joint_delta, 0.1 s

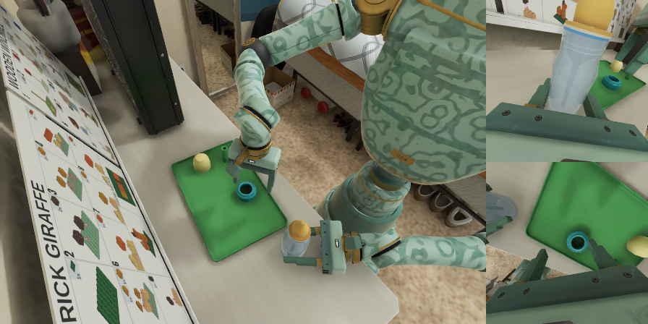R joints 56 45 -55 102 106 -119 -116, 468 -244 95, 9 6 -99, 40 -92 -2, 78. L joints 32 14 -56 83 -137 14 -19, 519 -83 50, 58 -79 -20, -80 -60 0, 56. Torso joints 476. Base. Camera 750 -9 692, -42 -40 -81, -68 73 -1

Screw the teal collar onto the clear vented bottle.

R504507481462526474492500 L501500498497503498500490 B500500500
